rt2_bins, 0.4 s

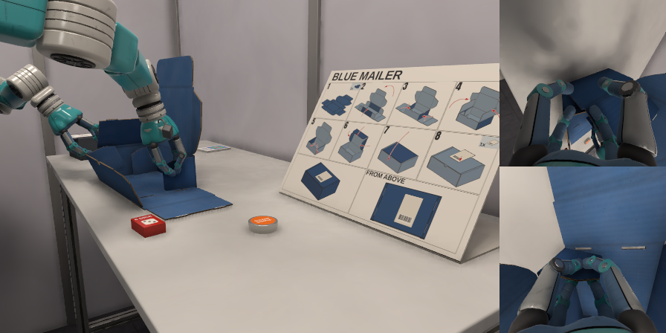R 552 -87 50, 30 -1 -96, -62 76 -20, 1, tips 0 -7 121, 7 0 122, 0 7 124, -7 0 121. L 422 151 83, 60 -16 -79, 57 77 28, 50, tips 0 38 124, 27 0 122, 0 -25 122, -24 0 121. Base. Camera 247 -930 244, 50 84 -21, 85 -52 -2

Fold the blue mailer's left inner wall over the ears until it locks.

0 128 128 128 128 128 128 255 128 128 128 128 128 128 128 128 128 128 128 128 133 124 130 128 118 124 90 128 127 128 129 128 129 128 122 128 120 128 128 128 128 128
